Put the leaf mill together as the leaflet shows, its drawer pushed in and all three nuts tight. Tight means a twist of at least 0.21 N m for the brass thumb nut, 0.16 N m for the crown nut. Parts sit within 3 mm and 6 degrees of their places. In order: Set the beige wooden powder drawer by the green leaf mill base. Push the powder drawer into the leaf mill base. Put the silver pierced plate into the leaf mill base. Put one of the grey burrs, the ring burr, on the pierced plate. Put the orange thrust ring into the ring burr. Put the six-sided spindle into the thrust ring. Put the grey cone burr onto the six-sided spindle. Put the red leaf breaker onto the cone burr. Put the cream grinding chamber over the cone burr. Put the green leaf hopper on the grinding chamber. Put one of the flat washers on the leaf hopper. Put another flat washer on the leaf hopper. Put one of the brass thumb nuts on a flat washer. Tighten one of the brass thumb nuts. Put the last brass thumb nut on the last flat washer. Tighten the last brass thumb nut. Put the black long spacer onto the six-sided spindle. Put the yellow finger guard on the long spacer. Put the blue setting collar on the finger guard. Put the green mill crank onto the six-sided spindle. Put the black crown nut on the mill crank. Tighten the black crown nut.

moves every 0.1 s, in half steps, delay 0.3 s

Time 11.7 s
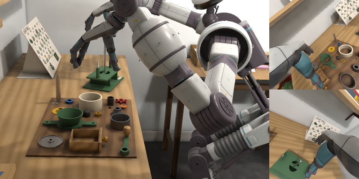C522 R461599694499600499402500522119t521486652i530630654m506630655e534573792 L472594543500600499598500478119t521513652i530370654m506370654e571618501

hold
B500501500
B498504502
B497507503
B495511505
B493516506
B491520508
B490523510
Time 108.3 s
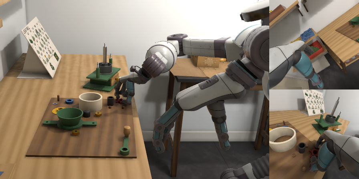C522 R493663620470594482450500587025t524527633i525590635m509555593e566615712 L539594414500600499600500504119t521513652i530370654m506370654e644618398

Rt500508500i501492500
Rt500511500i501490500
Ri501489500
R500502500t500504500i500499500
Rt501497499i501497498m500500499
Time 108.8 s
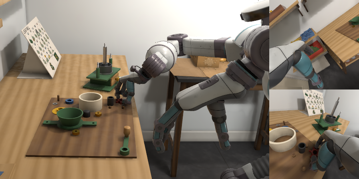C522 R493663620470594482450500587019t524531633i525585635m509555593e566615712 L539594414500600499600500504119t521513652i530370654m506370654e644618398

R500504500m500500497
Rt501500499i501494498m500500496
R500500500
R500496500t500503499i500497500m500500498
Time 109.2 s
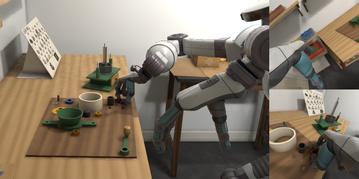C522 R493663621469594482450500587013t524535633i526581636m509555593e566615712 L539594414500600499600500504119t521513652i530370654m506370654e644618398

R500494500
R498492501
R500488500t500504498i501494498m500500499
R500484500m500500498e498486501
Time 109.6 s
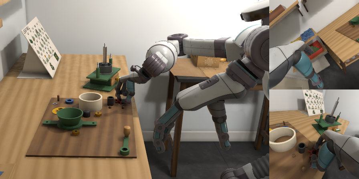C522 R493663621470594482450500587013t525533633i526579635m509555589e566615712 L539594414500600499600500504119t521513652i530370654m506370654e644618398

Rt499505498i501493497m500500496
R500494500i501492497m500500496
Rt500506498m500500496
Ri501491496m500500496
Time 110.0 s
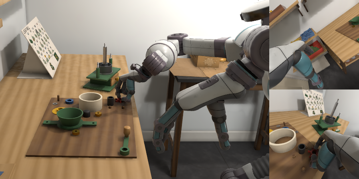C522 R493661621470594482450500587012t525534633i526580636m509555587e566614712 L539594414500600499600500504119t521513652i530370654m506370654e644618398

Rt500507497i502490496
R500494500t500508497
R500486500t500508496i502490495
R500478500t500509496i502489495m500500501
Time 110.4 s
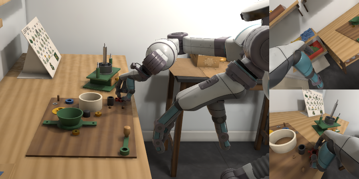C522 R493660621470594482450500587012t524534634i526579636m509555582e566613712 L539594414500600499600500504119t521513652i530370654m506370654e644618398

R500472500
R499464502
R497454505500498500500t501511495i502488494m500501499
R491446523502492499500e518468522
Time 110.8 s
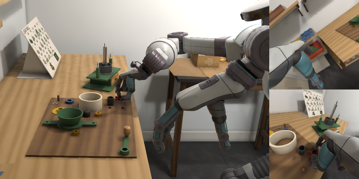C522 R493658621470594482450500587012t524534634i526579636m509555581e566612712 L539594414500600499600500504119t521513652i530370654m506370654e644618398

R482440550502484499500t501512495i502486494m500501498e547460544
R472436574502478499500e569456559
R468434585501474502500
R469432587501472502500
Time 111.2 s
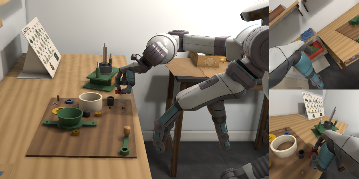C522 R492648623470594482447499585013t524534634i526579636m509556581e569606716 L538594414500600499600500504119t521513652i530370654m506370654e644618398

R468430585501472502500
R468428583501474502500
R470428582499474504500
R470426582499474504500e563472529
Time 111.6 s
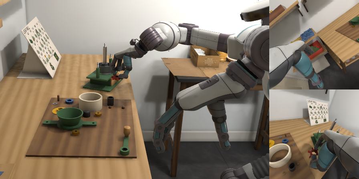C522 R487636638473594479435498576013t524534634i526579637m509556580e581601725 L539594414500600499600500504119t521513652i530370654m506370654e644618398

R470426582499474504500
R468428583499474504500
R468434585499474504500
R465442590499472504500
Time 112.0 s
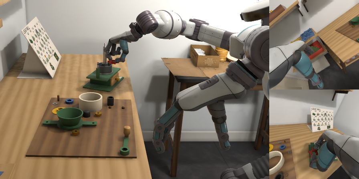C522 R480620656477594475420497560013t524534634i526579637m509556580e597594733 L539594414500600499600500504119t521513652i530370654m506370654e644618398

R463452596499470504500
R466470592499472504500
R472488575499476504500
R482504548499484504500
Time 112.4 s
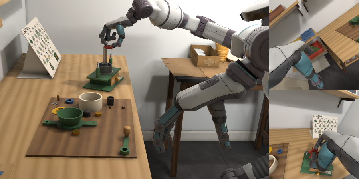C522 R474608670480594471412495546013t524534634i526579637m509556580e602593735 L539594414500600499600500504119t521513652i530370654m506370654e644618398

R491512523501494502500
R497512505
hold
hold
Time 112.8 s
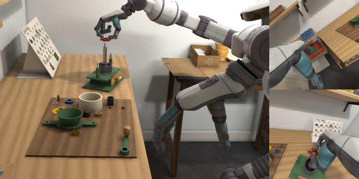C522 R468605686483593467405494530013t524534634i526579637m509556580e605593736 L539594414500600499600500504119t521513652i530370654m506370654e644618398

hold
R500508500
R500514500498500501500
R500518500
